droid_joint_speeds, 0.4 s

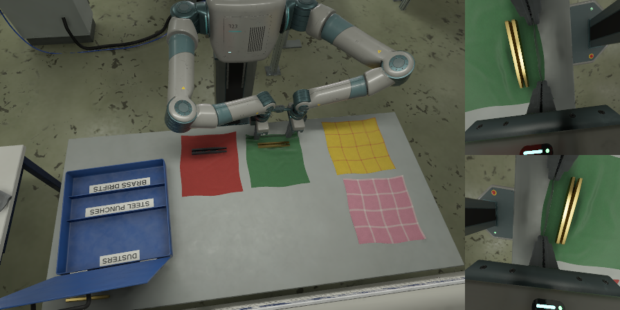R joints 86 10 -106 118 79 -77 21, 412 36 893, -1 0 -100, 100 -1 -1, 2. L joints 97 40 -123 134 73 -66 5, 416 189 893, 0 0 -100, -100 2 0, 2. Torso joints 759. Base. Camera 1074 -201 2045, -45 9 -89, 12 99 4

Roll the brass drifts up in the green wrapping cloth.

[0.00, 0.00, 0.00, -0.01, 0.00, 0.00, -0.01, 0.97, 0.01, 0.00, 0.00, 0.00, 0.01, 0.00, -0.01, 0.97, 0.000, 0.000, 0.000, 0.000]
